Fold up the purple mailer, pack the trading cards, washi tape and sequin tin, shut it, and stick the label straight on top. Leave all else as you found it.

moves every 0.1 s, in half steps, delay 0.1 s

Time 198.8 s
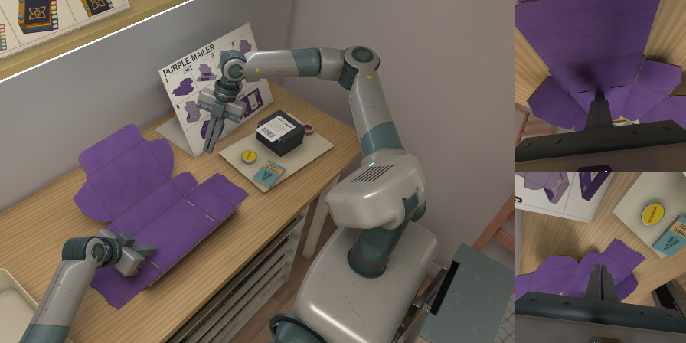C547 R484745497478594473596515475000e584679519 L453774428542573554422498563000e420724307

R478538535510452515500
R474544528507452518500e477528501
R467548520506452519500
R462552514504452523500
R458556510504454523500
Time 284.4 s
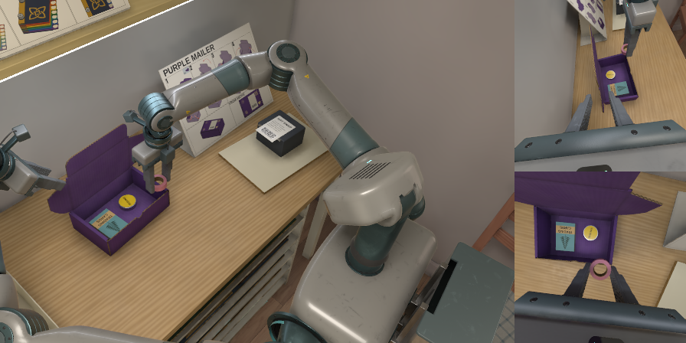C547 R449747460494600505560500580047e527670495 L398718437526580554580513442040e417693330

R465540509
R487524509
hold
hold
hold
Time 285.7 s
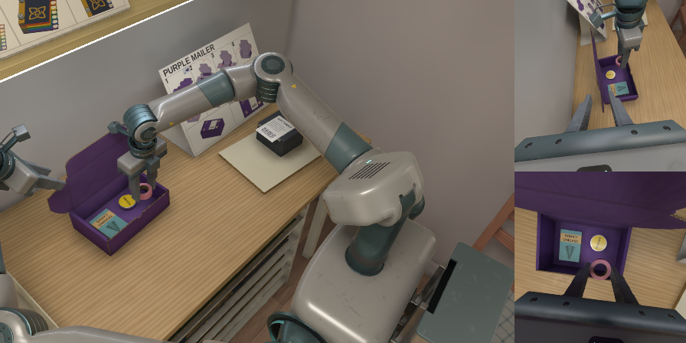C547 R443754461493600505559500581047e524674494 L398718437526580554580513442040e417693330

R500518503
R498538504
R497568505
R494584505
R494584505e481548493
R495574504
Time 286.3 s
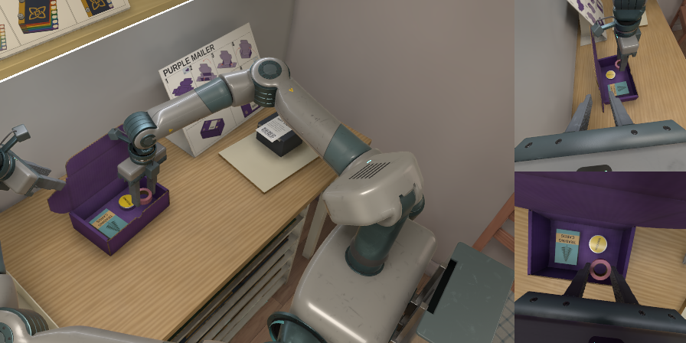C547 R442762462493600505559500581047e523679494 L398718437526580554580513442040e417693330

R500558503
R501546502
R501528502
R503516500500500500514
hold
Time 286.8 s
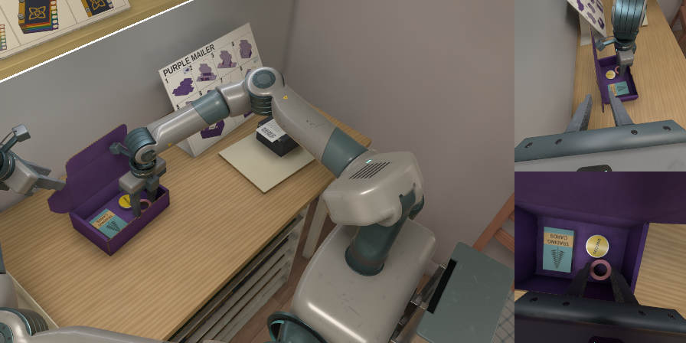C547 R441774462493600505559500581047e521685494 L398718437526580554580513442040e416693330

hold
hold
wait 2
R500502500 L516500515
R500508500 L530502532500498500500
R502512499 L545508556
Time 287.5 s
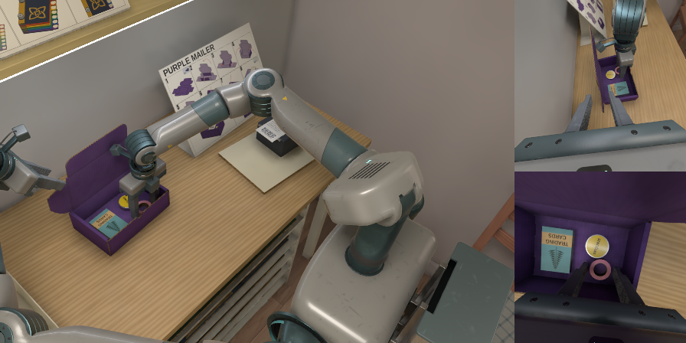C547 R441775463493600505559500581061e521685494 L398718437526580554580513442040e417693330

R503516500 L554510569
L550512570
L544510560
L528506539
L515502521
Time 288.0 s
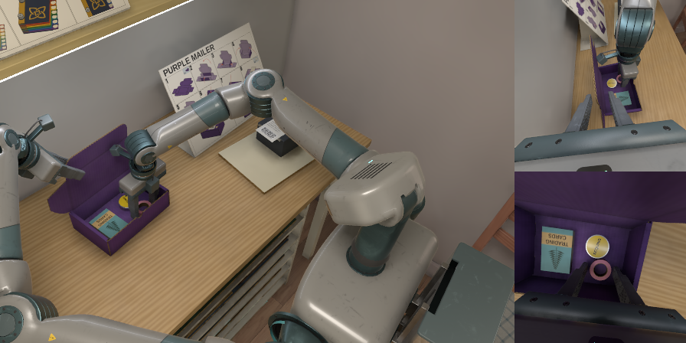C547 R441775462493600505558500581061e521686494 L407720449525580554581513442040e418695338

R503516500
L503498503502500499476
hold
hold
hold
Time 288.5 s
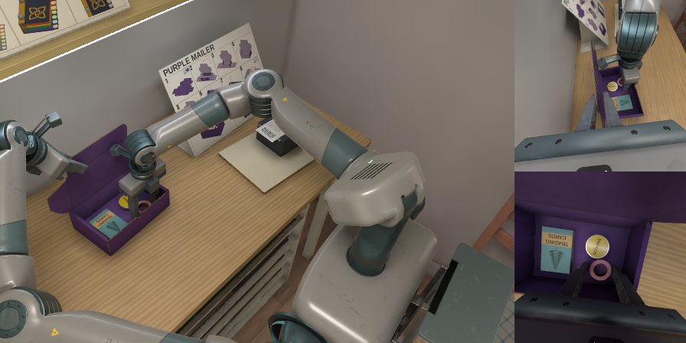C547 R441775462493600505558500581061e521686493 L408720451526580554581513442016e418695340

L500498500500500500484
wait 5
L501498502
hold
hold
L501500504501500504500
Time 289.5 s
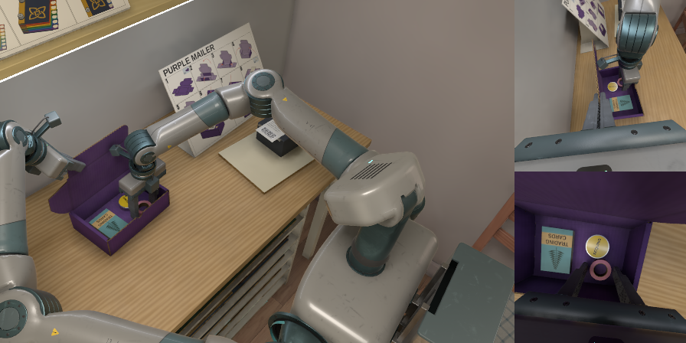C547 R441775462493600505558500581061e521686493 L408720451526580554581513442002e418695340

L498500507505500509500
L495500510511500519500e496504480
L491500511518500527500
L486502515523498536500
L480502517527498540500
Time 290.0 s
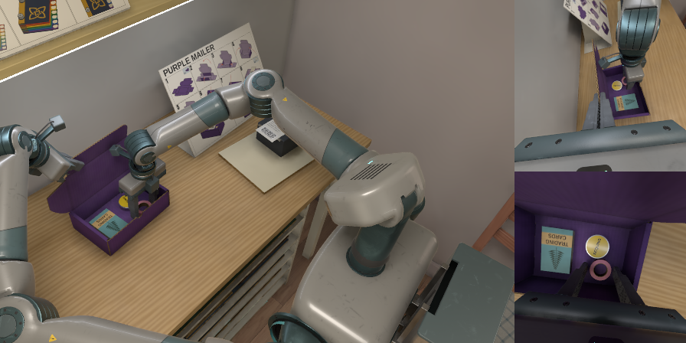C547 R441775463493600505559500581061e521686494 L407720452519578559579524443002e418696337

L474504522528498542500
L470506526529498543500
L465510530528498542500
L464514531528500542500
L462518530530500540500
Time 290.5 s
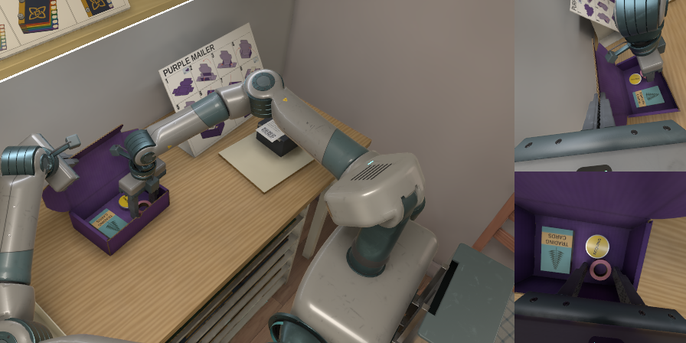C547 R441775463493600505559500581061e521686493 L402720456499569573569553450003e417701329

L462522530530500540500
L464526529530498540500e504554478
L465528527528500539500
L470530526528500539500
L474530522528500539500
